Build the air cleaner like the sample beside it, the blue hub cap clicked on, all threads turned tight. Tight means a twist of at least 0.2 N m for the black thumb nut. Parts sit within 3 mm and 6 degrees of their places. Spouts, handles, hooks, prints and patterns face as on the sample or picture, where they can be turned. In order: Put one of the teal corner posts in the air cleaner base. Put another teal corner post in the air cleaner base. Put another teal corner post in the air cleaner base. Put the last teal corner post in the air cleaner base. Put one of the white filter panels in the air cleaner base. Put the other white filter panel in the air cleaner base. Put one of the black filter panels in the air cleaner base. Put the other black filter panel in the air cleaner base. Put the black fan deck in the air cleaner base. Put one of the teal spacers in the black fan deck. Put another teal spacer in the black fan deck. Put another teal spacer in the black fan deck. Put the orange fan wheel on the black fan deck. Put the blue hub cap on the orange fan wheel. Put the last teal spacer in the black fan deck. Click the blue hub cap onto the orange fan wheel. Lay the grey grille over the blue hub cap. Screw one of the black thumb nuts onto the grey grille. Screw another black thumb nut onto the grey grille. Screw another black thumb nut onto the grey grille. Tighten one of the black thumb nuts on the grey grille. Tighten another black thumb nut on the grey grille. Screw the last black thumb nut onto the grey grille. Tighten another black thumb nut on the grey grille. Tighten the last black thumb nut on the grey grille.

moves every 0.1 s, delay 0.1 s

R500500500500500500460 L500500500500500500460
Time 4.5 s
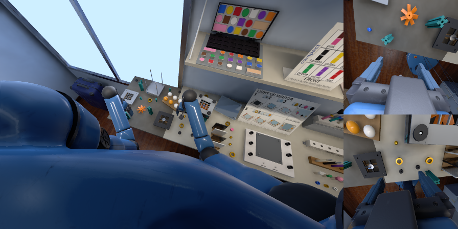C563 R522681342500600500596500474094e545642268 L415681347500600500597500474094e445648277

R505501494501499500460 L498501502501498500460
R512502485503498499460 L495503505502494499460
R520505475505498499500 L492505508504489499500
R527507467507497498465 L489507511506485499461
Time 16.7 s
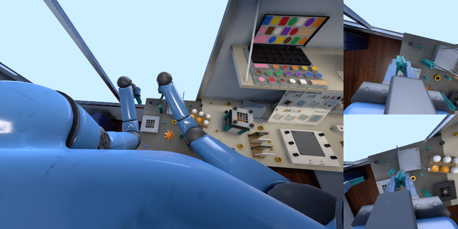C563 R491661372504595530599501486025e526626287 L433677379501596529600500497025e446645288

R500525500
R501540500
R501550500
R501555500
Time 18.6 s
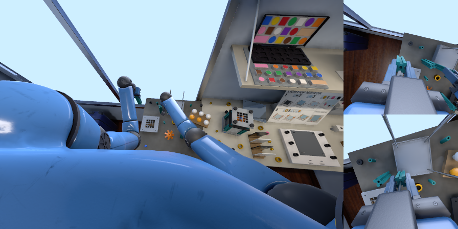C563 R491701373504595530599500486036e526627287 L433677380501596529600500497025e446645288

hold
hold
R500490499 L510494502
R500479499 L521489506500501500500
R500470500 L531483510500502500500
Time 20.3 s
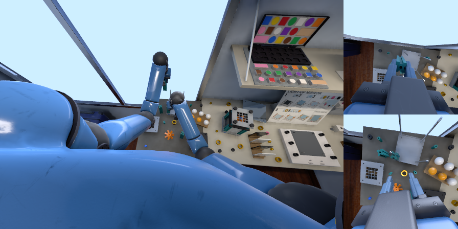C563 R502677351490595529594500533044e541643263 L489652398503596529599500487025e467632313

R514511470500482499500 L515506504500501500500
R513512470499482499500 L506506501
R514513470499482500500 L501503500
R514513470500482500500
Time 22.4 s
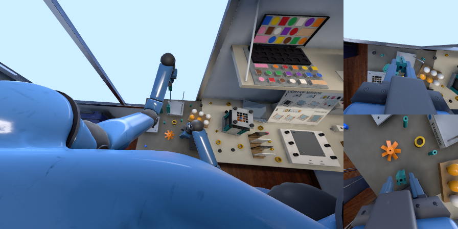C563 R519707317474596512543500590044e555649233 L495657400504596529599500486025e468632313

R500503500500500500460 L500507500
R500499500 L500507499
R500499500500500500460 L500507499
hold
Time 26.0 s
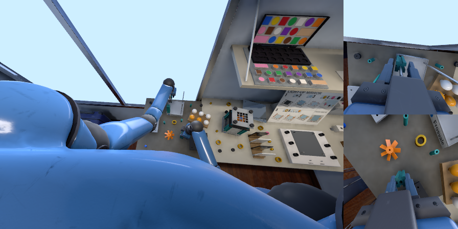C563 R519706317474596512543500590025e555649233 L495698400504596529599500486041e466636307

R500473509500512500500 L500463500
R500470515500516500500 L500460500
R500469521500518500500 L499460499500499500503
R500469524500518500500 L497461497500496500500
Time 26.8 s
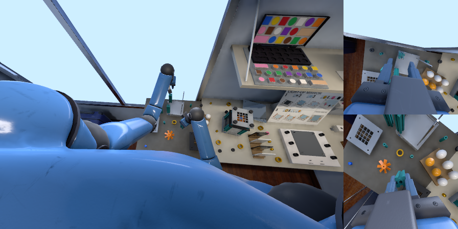C563 R518681333482596523579500561025e550648248 L489669393500596530600500498044e464639302

R499472526501518500500 L471525467500489500500
R500473526501518499500 L474535472500489500500
R500473527500518500500 L479540477500489500500
R500474529500518500500 L485542483500489500500
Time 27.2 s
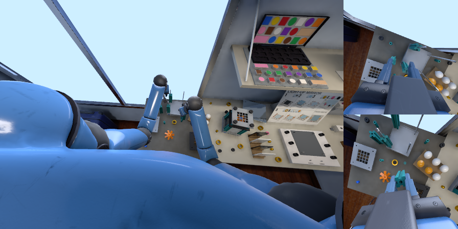C563 R518668345490596527593499537025e546644262 L478681380496596529599500515044e458645287

R501474529500518500500 L490540488500490500500
R501475529500518500500 L494532493500493501500
R500476529500518500500 L498521497500496500500
R500479528501517500500 L500511499500498500500
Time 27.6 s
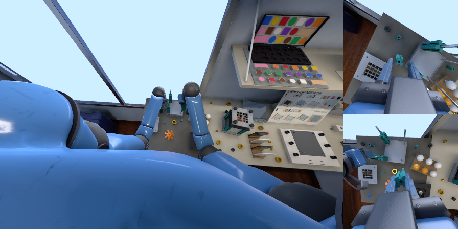C563 R518657358498596529600500509025e541638276 L474696375492596528596500528044e456646282

R500484526501515500500
R500494519500512500500
R500503511500508500500
R500504504
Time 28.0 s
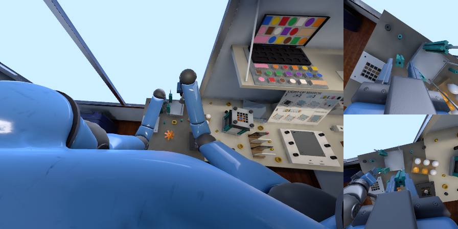C563 R518653368504596529599500488025e539633283 L474698375491596528596500529044e457646282

R500502501501501500500
hold
R500500499
hold
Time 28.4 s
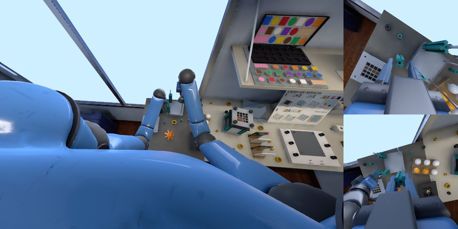C563 R518654369504595529599500486025e538633283 L474698375491596528596500529044e457646282

hold
R500504499 L499513500500499500500
R500509499499501500500 L499524499
R500510499 L499523499
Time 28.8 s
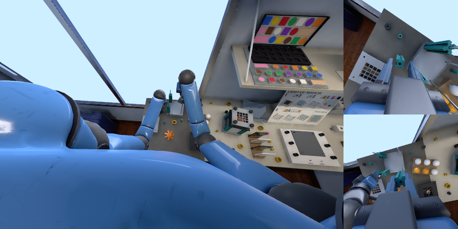C563 R518656368505596529599500485025e539633283 L474703375491596528595500530044e457646282

R499508500 L499517500500499500460
R499507500 L499509500500499500460
R500507499 L500502500501500500460
R500507499
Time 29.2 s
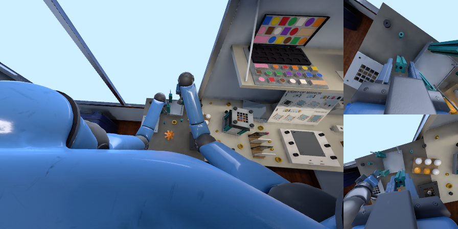C563 R518659368505596529599500485025e539634281 L473708375491595528595500531044e457646282

R500507499
L500499499500500500467
L500500500
hold
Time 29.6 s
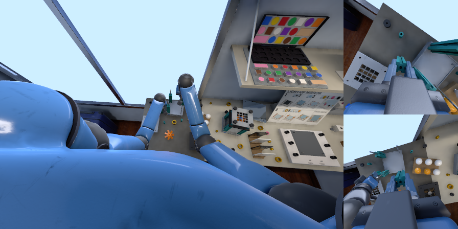C563 R518660369505595529599500485025e539634281 L474708376491595529595500531025e456647282

hold
hold
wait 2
R501501500
R501500500
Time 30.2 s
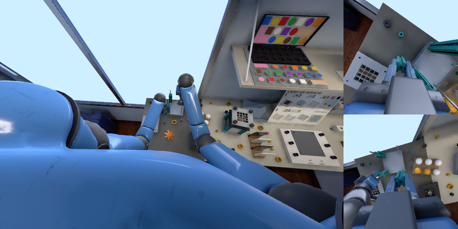C563 R518660369505596529599500485025e539634281 L474708376491595529595500531025e457647282

R501501500
R501503500
hold
R500504500
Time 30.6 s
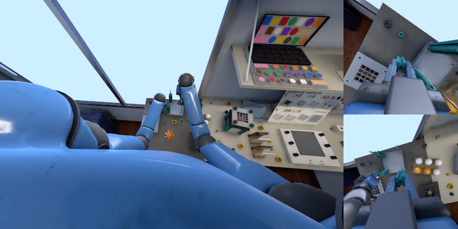C563 R518660369504596529599500485025e539634282 L474708376491595528595500531025e457647282

hold
hold
R501501501
R501499501
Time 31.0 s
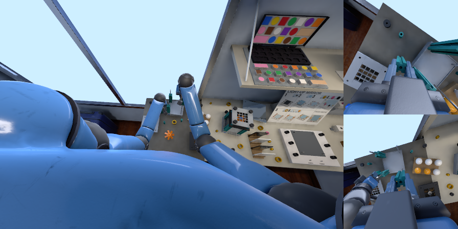C563 R518660369504596529599500485025e539634282 L474708376491595529595500531025e457647282

R501501501
R500503500
hold
R500500499
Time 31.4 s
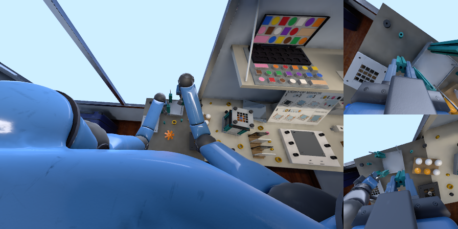C563 R518661369505596528599500485025e539634281 L474708375491595528595500531025e456647282

hold
hold
R500509500
R500519500
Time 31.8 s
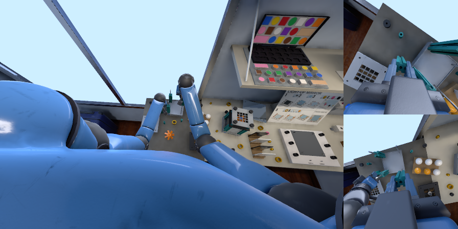C563 R518663369505596528599500485025e539634281 L474708375491595528595500531025e457647282

R500529499
R500537500
R500541500
R500541499
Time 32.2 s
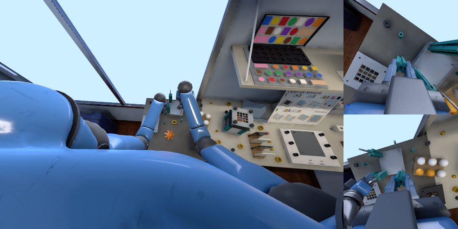C563 R518678369505596528599500485025e540637278 L474708375491595528595500531025e456647282

R500540500
R500540500
R500533499
R499524499
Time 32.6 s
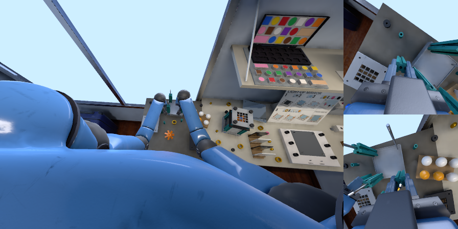C563 R518695369505596528599500485025e541637276 L474708375491595528595500531025e457647282

R499516500
R500509500
R500504499
R501502499
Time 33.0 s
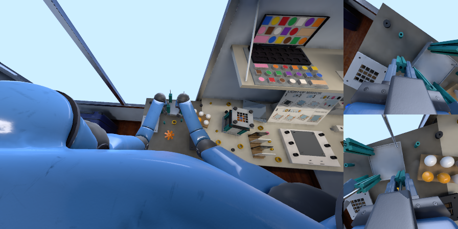C563 R518700369504596529599500485025e541637276 L474708375491595528595500531025e456647282

hold
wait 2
R500500499500500500516
hold
hold
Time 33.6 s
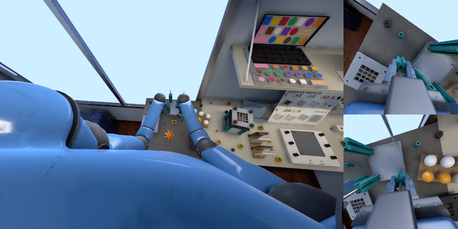C563 R518701368504596529599500485025e541638276 L474708375491595528595500531025e456647282

R500500500
hold
hold
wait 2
R500490500 L500492500
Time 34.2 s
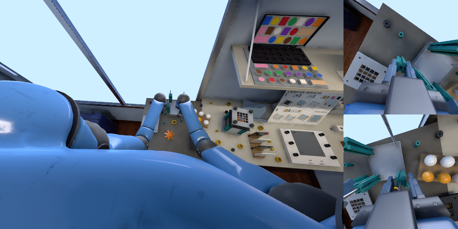C563 R518701368504596529599500485041e541637276 L474708375491595528595500531025e456647282

R500479500 L500483500
R500470500 L501472501503502501500
R500463500 L502463502507504502500
R500460500 L505455502509505502500
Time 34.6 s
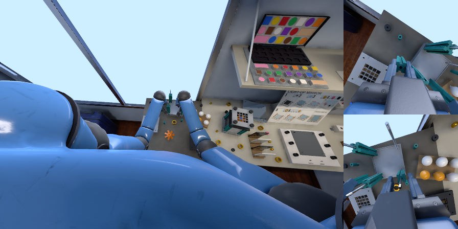C563 R518688368504596529599500485041e541638276 L474697376490594534596500528025e456647280

R502462498500499500483 L508451503509506502500
R513475488500494500500 L512451505508506502500
R526491477499489500500 L517452506507506502500
R536503469499487500500 L522454506506506501500
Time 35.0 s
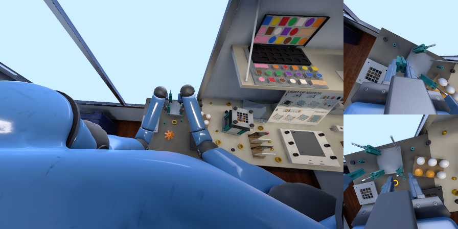C563 R524677363502596529600500494031e545640272 L479675378491588546598500519025e458647279

R540508465500485500500 L526457507504507500500
R542510464500484500500 L530460509501507500500
R542510465499484500500 L533463511499507500500
R541511466499485499500 L537469514497508500500
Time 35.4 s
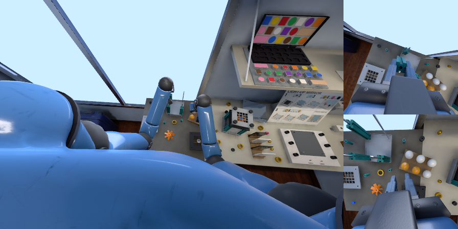C563 R542681349494596528598501518024e553646256 L492657382496587549600500508025e463644290

R541511467500485499500 L539475516495508500500
R543510468500484500500 L541482518493508500500
R544510468500484500500 L542489520492508500500
R544509469500485500500 L540498520491508500500
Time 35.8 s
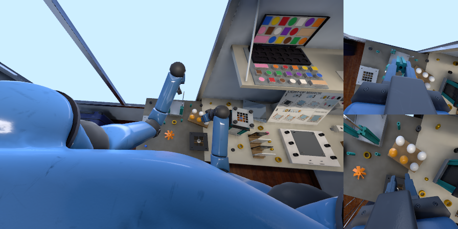C563 R561686334488596526591500541024e556648242 L510649390501592540600500496025e475634306

R544509469500485499500 L536505518492508500500
R544508470500484499500 L525510512494506500500
R545507470500484500500 L514511506496504500500
R545507470500485500500 L506508502498502500500
